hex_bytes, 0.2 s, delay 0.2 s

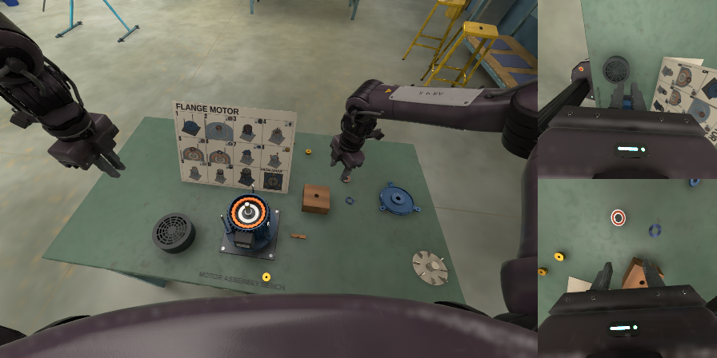R 241 584 440, 0 100 -1, 35 -1 -94, 54. L -360 398 302, 0 100 1, 17 -1 99, 12. Base. Camera 1480, 0 82 57, 100 0 0

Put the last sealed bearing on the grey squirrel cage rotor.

94B7CB8F4800800800817800800800800800800E43800800800
